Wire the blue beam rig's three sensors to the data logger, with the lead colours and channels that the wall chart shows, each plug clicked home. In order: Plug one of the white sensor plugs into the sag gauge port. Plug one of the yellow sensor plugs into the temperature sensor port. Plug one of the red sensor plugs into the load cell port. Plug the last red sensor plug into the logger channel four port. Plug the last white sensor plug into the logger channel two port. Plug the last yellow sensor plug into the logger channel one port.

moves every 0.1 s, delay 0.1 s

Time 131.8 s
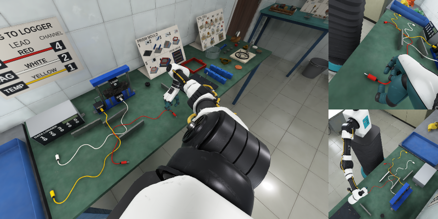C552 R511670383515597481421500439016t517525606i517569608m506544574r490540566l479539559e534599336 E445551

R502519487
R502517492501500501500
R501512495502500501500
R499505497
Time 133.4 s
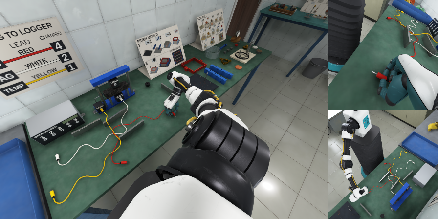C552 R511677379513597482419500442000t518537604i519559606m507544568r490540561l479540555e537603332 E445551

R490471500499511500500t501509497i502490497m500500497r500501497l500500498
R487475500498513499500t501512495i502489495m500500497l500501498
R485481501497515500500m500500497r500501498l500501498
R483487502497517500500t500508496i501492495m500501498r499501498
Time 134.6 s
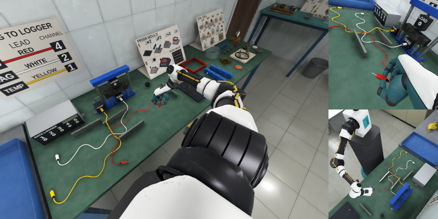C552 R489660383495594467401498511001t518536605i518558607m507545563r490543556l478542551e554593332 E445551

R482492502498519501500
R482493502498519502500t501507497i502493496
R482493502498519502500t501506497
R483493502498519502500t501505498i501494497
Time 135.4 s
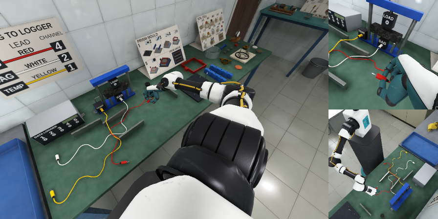C552 R474655386472591471423496563001t518536605i518558607m507545563r490543556l478542551e560590329 E445551

R484493500499519503500t501507497i502493496
R485494499499519503500t501506497
R486494499500519503500t501508496i501492495
R486494500500519503500t501510495i501490494
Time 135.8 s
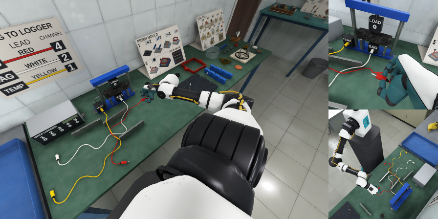C552 R467653386461589479443495582001t518536605i520558607m507545563r490543556l478542551e561597325 E445551

R485494500500519503500t502511494i502489493
R485494500501519503500t502513493i503487492
R485494500501519503500t502511495i502489493
R486494500501518502500t502513494i501487492
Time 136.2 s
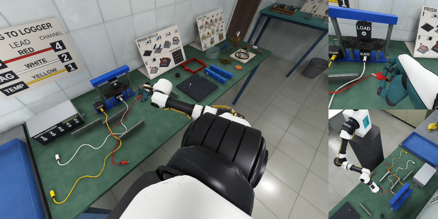C552 R460651387452587492470492595000t518536605i519558607m507545563r490543556l478542551e555609317 E445551

R486494499501518502500t502514493i502486491
R485494499501519502500t502512494i501488492
R485494500501519502500t502513493i503487491
R486494500502518502500
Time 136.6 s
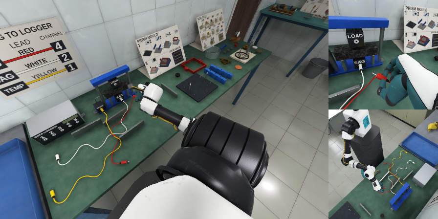C552 R454648388449586507498491600000t518536605i518558607m507545563r490543556l478542551e543622309 E445551

R486494499502518502500i503487492
R486494499502519502500
R486494500502519502500
R486494500502518502500
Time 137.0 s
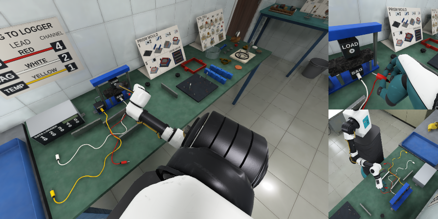C552 R449646389450583523526489596000t518536605i518558607m507545563r490543556l478542551e525630301 E445551

R486494500502518501500t501511495i502489493
R486494500502518501500t501509496i502490494
R486494499502519501500t500504498i501494496m500501499
R486494499503519501500t500504499
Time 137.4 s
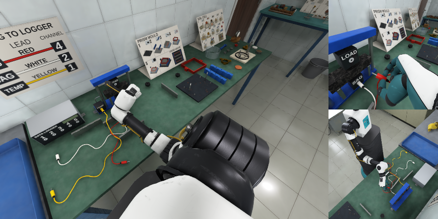C552 R443644390457582539552487585000t518536605i518558607m507545563r490543556l478542551e507632296 E445551

R486494499503518501500
R488494499502515501500t501505498
R491495499502512501500m500499501
R495496499
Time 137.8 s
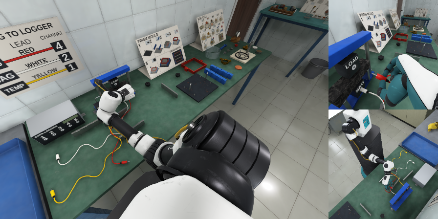C552 R438642391467579551571486569002t518535606i519558606m507546562r490543556l478542551e493629294 E445551

hold
R501498499500500500500t501507497i502493496
hold
hold
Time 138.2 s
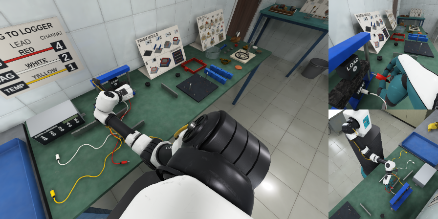C552 R437642391468579553574485566001t518535606i519558606m507545563r490543556l478542551e490628294 E445551

R497497502497500497500
R495496505493501493500
R493495508490501491500t501508497i500492496
R492495510489501489500t501507498i500493496
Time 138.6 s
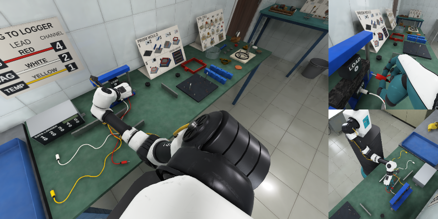C552 R436641392474584547573485567001t518535606i520558606m507545563r490543556l478542551e486625297 E445551

R491494510489501489500t501508497i501492496
R491495509490500490500t501507497i502493496
R491496509492500493500i501493496
R491497509495501496500
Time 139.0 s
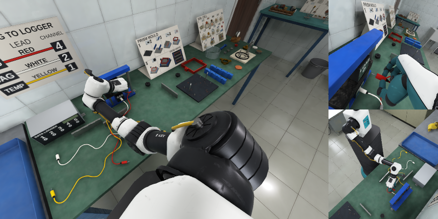C552 R433641397489594533571485568001t518536606i520558607m507545563r490543556l478542551e476615305 E445551

R495497505498501498500t501506498
hold
hold
R500498499
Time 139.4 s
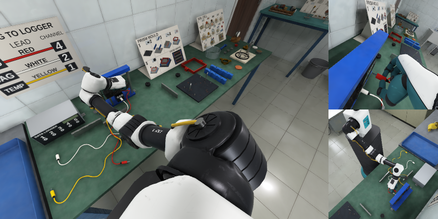C552 R431640399491595530572485568001t518535606i518558607m507545563r490543556l478542551e472610309 E445551

R498498500500501500500
R496498501i501494496
R496498502500501500500
R497498503
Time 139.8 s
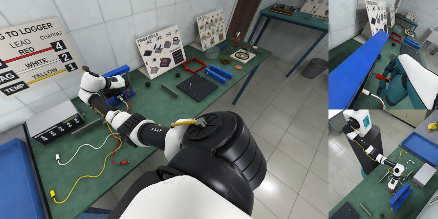C552 R430641400492595530572485567001t518535606i518558607m507545563r490543556l478542551e471608309 E445551

R497497503
hold
Rt501508496i502492495
Rt501510495i502490494
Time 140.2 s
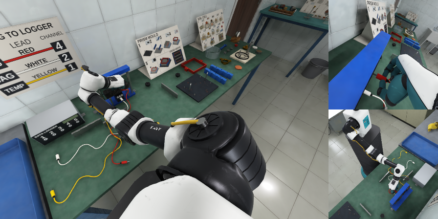C552 R429640401492595530573485567001t518535606i519558607m507545563r490543556l478542551e469606311 E445551

Rt502512494i503488493
Rt502516491i503485490
R498498500t504523486i505479485
R496498501500501500500i505479484
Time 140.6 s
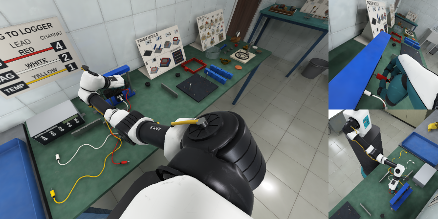C552 R429641401492595530573485567000t518536605i519558607m507545563r490543556l478542551e469606311 E445551

R495498502500502500500i505478484
R496498503501502500500
R496497502i506478483
R495497503500501501500
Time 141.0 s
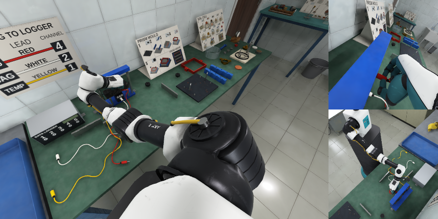C552 R428641402493595530574485565000t518537605i518558607m507545563r490543556l478542551e467603312 E445551

R494498504500502501500
R493498504
hold
R495498502500500500500
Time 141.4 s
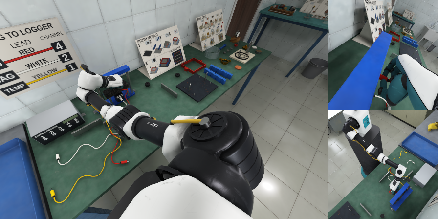C552 R426641403493595531576485564000t517538605i518558607m507545563r490543556l478542551e465600313 E445551

hold
hold
R498498499
R500498498500498500500
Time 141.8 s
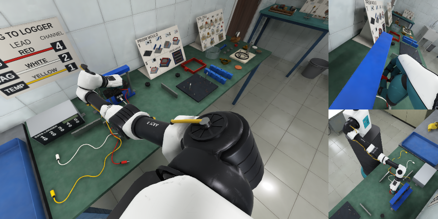C552 R426641403493595531576485563000t517538605i518558607m507545563r490543556l478542551e465600313 E445551

R502498497
R503498496500498499500
R503498496t504520488i505479484
R502498496t503516491i504482487m500501499
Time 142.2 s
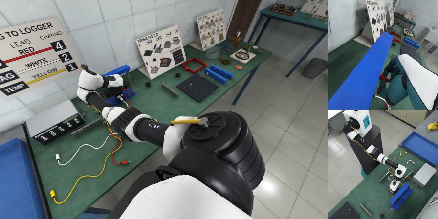C552 R428641402493595530574485565000t518537605i518558607m507545563r490543556l478542551e467603312 E445551

Rt503518489i505480485
Rt503521487i505479483
Rt502517490i504482487
R501498498t500506497i501493496
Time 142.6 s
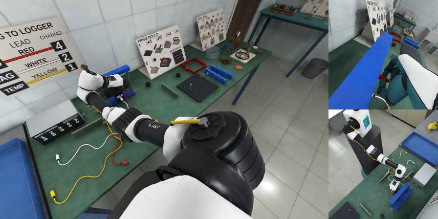C552 R428641402493595530574485565000t519537606i518558607m507546562r490543556l478542551e468603311 E445551

Rt500499500i500501500
R500498498t500496501i500503500
Rt500495501i500505500
Rt499491500i499510500m500499505r500498504l501498502
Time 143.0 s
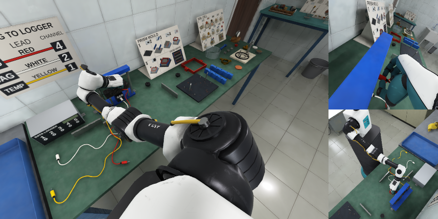C552 R427641402493595530574485565004t519534606i518560607m507546562r490543556l478542551e467603312 E445551

Rt499492500m500498507l500498505
Ri499505500m500500507r500498507l500499504
R501498499m500500506r500500504l500499503
Rm500500505r500500502l500500502
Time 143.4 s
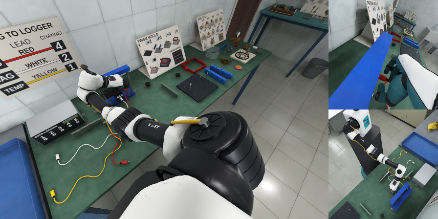C552 R427641402493595530574485565016t518526606i517569607m507545569r490541561l478540555e467603312 E445551

Rm500499504r500500502
Rl501500502
R501498499r500500502l501500502
Rr500500502
Rl500500502
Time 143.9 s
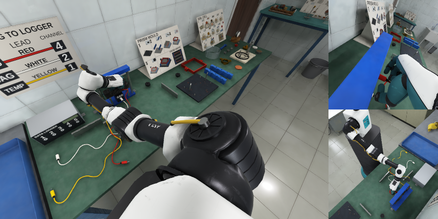C552 R428641402493595530574485565016t518526606i517569607m507544574r490541564l479539558e467603312 E445551

Rr500499501
Rr500499501
R502493497
R504484493
R508480487504499501500
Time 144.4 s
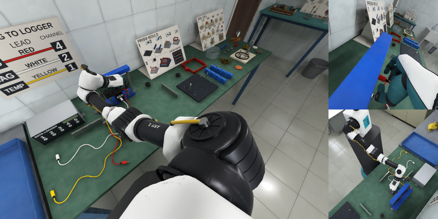C552 R428640402493595530574485565016t518526606i517569607m507544574r490540566l478539560e467603312 E445551

R513483480510497502500
R519488475513496503500
R524492473513494504500
R528494472512492505500
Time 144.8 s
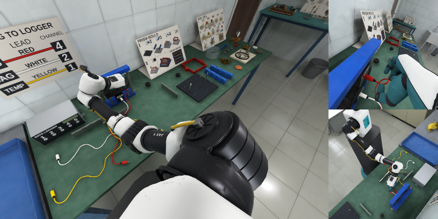C552 R433633395489591541572479566016t518526606i517569607m507544574r490540566l479539560e476616304 E445551

R532497471508489505500
R534499472503485506500
R535501475499483505500
R533501476496483504500
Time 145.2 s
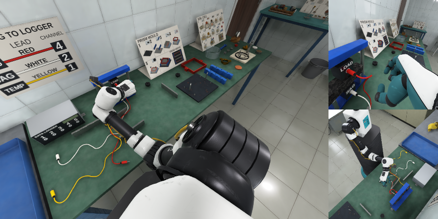C552 R446632384474584548562477575016t518526606i517569607m507544574r490540566l479539560e496631291 E445551

R531501478495483504500
R529501479495484503500
R525501481495486502500
R519501485495489501500
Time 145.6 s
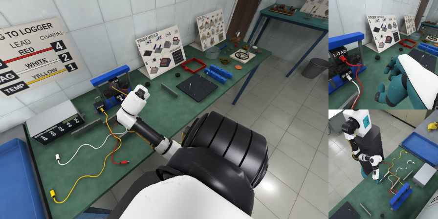C552 R459633374458584534542485590016t518526606i517569607m507544574r490540566l479539560e523634289 E445551

R509500491497494501500
R502499497499498500500
R498499499
hold
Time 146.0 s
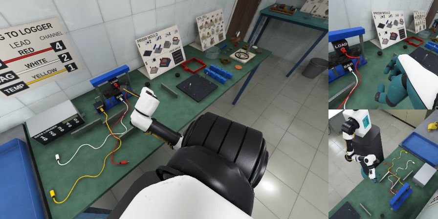C552 R464634369454585525532490594016t518526606i517569607m507544574r490540566l479539560e538631292 E445551

R499499500500500500500
B501501507
B503503519
R498498499 B505506534
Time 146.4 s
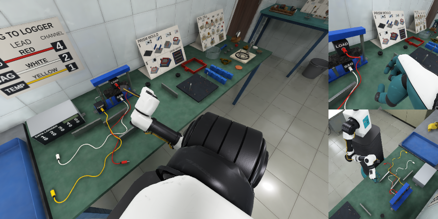C552 R464634370454585525532490594016t518526606i517569607m507544574r490540566l479539560e538631293 E445551

B508508547
B510509558
B510511564
B511512571
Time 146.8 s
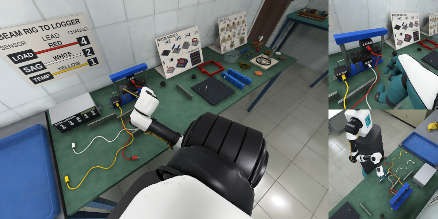C552 R464634369454585525532490594016t518526606i517569607m507544574r490540566l479539560e538631293 E445551

B511512572
B511512569
B510511564
B509509556
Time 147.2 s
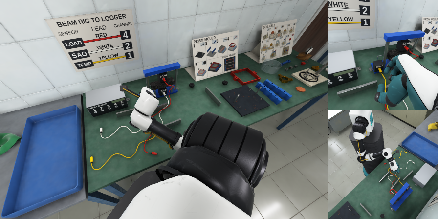C552 R464634369454585525532490594016t518526606i517569607m507544574r490540566l479539560e538631292 E445551

B507507546
B505506533
B503503518
hold
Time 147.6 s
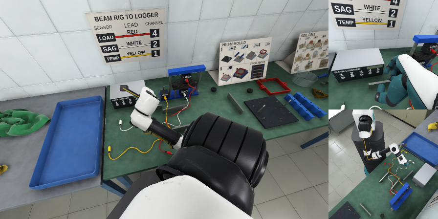C552 R464634369454585525532490594016t518526606i517569607m507544574r490540566l479539560e539631292 E445551

hold
hold
hold
hold
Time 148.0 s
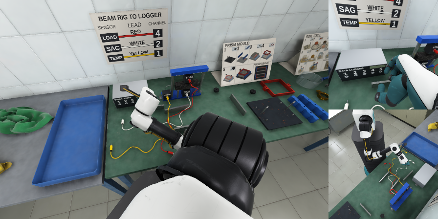C552 R464634370454585525532490594016t518526606i517569607m507544574r490540566l479539560e538631293 E445551

hold
hold
hold
R499501496500495500500
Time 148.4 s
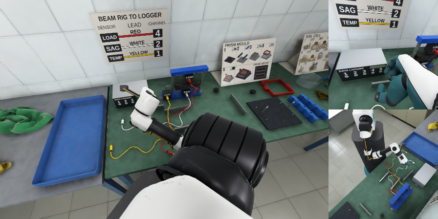C552 R464634369454585525532490594016t518526606i517569607m507544574r490540566l479539560e538631293 E445551

R499504493499490499500
R499507491499486499500
R499508490499483499500
R499509488499481498500
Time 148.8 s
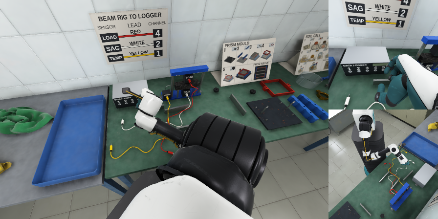C552 R464636367452586518519490598016t518526606i517569607m507544574r490540566l479539560e546627295 E445551

R498509488499481498500
R498509488499481499500
R497509489499481499500
R497509489499481498500
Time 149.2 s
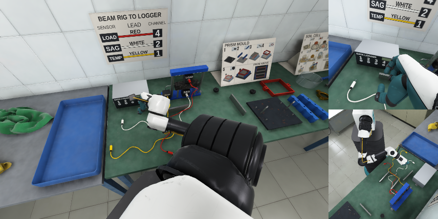C552 R464641362451587503491492599016t518526606i517569607m507544574r490540566l479539560e562616302 E445551

R498509489499481498500
R498509489500481498500
R498509489500481498500
R498509488500481498500
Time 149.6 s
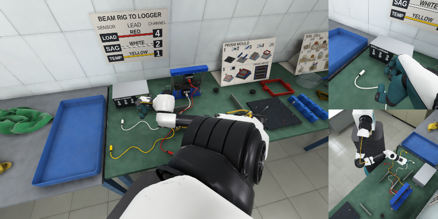C552 R463645356455588488463493592016t518526606i517569607m507544574r490540566l479539560e570603311 E445551

R499508489500481499500
R499508489500481499500
R499508490500481498500
R499508489501481498500
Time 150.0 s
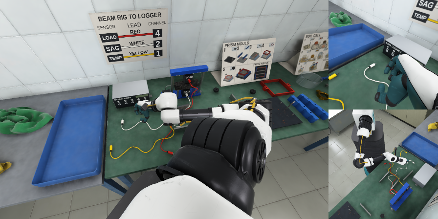C552 R464649351462589476437494578016t518526606i517569607m507544574r490540566l479539560e572594317 E445551

R500508489501481498500
R501507489501481498500
R502507489501481498500
R503506490501481498500
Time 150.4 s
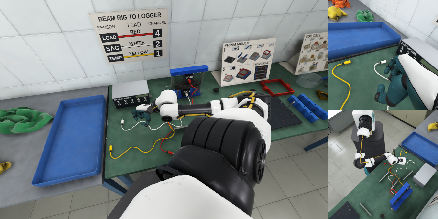C552 R465653346473591468418495556016t518526606i517569607m507544574r490540566l479539560e571590321 E445551

R504506489501481499500
R504505489502481499500
R505505489502481499500
R507504489501481499500
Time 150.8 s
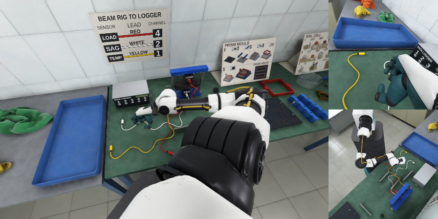C552 R467657341484592464405496531016t518526606i517569607m507544574r490540566l479539560e569589324 E445551

R509504489502481499500
R510503489502480499500
R510503490502481500500
R510503490502481500500
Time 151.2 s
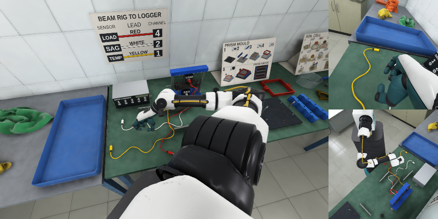C552 R472659337496593463400497502016t518526606i517569607m507544574r490540566l479539560e567590325 E445551

R511503489502481500500
R512503490501481500500
R512504490501481500500
R511504490502481500500
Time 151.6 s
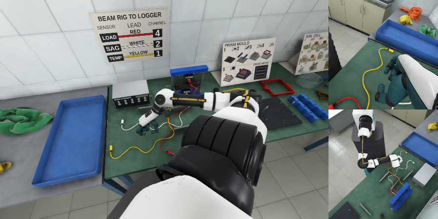C552 R477661333506594466404496473016t518526606i517569607m507544574r490540566l479539560e565593324 E445551

R512504489502481500500
R513503490502482500500
R513503490501481501500
R513503490501481501500
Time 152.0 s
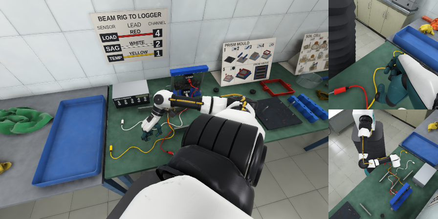C552 R483663328514595472415497447016t518526606i517569607m507544574r490540566l479539560e564598322 E445551

R513504490501482500500
R513504490502481500500
R513503489501481501500
R513503489501481501500
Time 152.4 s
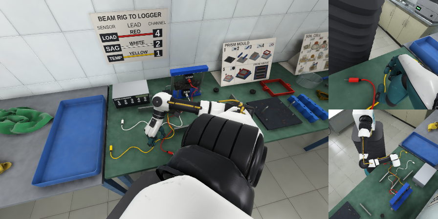C552 R490665324520596479435497424016t518526606i517569607m507544574r490540566l479539560e562603319 E445551

R513504490501482501500
R511503491500485501500
R508501493500488501500
R504500496
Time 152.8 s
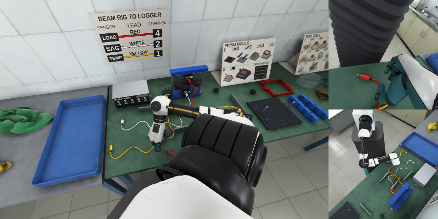C552 R496667321522596486457496410016t518526606i517569607m507544574r490540566l479539560e561607315 E445551

R500500499501498499500
R499499500
R499498499500500500500
hold
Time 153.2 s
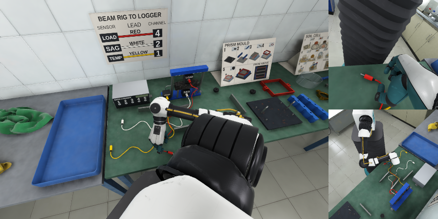C552 R497668320523597488463497407016t518526606i517569607m507544574r490540566l479539560e560609314 E445551

R499499500
R500500499
R505507494501498499500
R511515489502495499500
